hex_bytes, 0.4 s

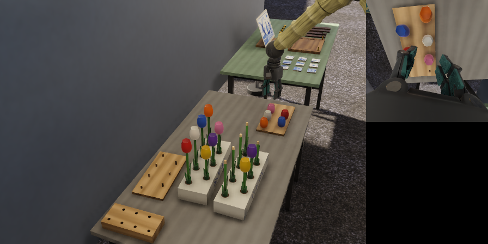R 402 888 1660, 0 100 -1, -70 1 72, 56. Base. Camera 1043, -3 53 85, 100 5 0

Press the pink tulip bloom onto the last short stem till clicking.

6538D19F8800800800808800800800
